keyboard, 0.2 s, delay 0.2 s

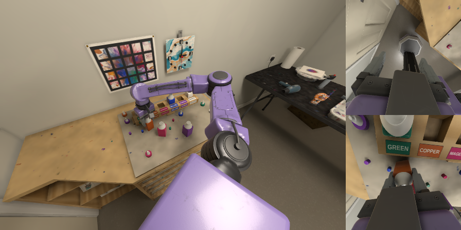R -145 524 415, 0 100 0, 71 0 70, 47. L -368 252 -46, 0 100 0, 62 0 79, 94. Base. Head -52 48. Camera 1481, 0 75 66, 100 0 0

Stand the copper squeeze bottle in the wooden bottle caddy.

R> d4 r19 e1 x7
